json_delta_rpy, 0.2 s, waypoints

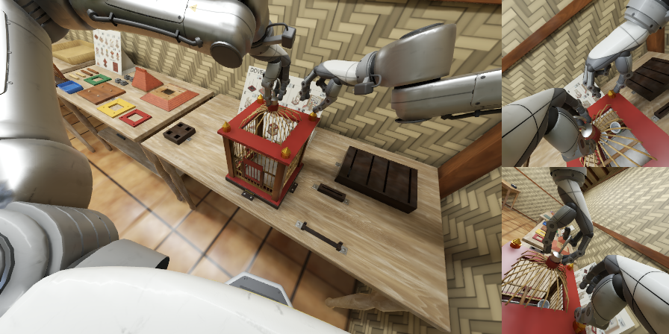R 617 0 333, 22 26 -94, 61 72 34, 33, tips 14 26 134, 26 75 135, 7 75 135, -11 44 71. L 574 103 350, -2 -1 -100, -96 29 1, 30, tips 15 -27 134, 26 -74 136, 6 -74 136, -11 -44 71. Base. Camera 129 25 584, 61 20 -77, 31 -95 0

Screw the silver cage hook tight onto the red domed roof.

{"right": {"position": {"x": -0.1, "y": -0.7, "z": 0.1}, "thumb": {"thumb_x": 0.0, "thumb_y": 0.1, "thumb_z": 0.0}, "index": {"index_x": 0.0, "index_y": 0.5, "index_z": -0.1}, "middle": {"middle_x": 0.4, "middle_y": 0.6, "middle_z": 0.0}, "ring": {"ring_x": 0.0, "ring_y": 0.4, "ring_z": -0.3}}, "left": {"position": {"x": 0.9, "y": -1.0, "z": 0.1}, "rotation": {"roll": 0.6, "pitch": -0.9, "yaw": 20.5}, "grip": 0.30, "thumb": {"thumb_x": -0.1, "thumb_y": -0.1, "thumb_z": 0.0}, "ring": {"ring_x": 0.0, "ring_y": -0.2, "ring_z": -0.3}}}
